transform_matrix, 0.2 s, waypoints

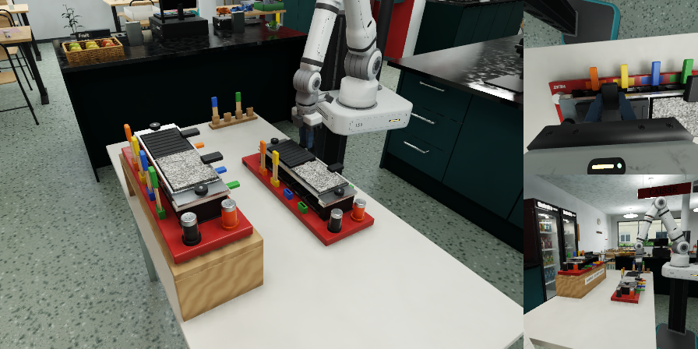R 246 -290 136, -2 7 -100, 97 25 0, 28. Base. Camera 1233 -729 719, -80 22 -56, 27 96 0
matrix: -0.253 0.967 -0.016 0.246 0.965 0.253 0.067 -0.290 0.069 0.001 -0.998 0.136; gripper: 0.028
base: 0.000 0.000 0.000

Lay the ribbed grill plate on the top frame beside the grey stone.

matrix: -0.253 0.967 -0.011 0.246 0.966 0.253 0.042 -0.292 0.044 0.000 -0.999 0.133; gripper: 0.001
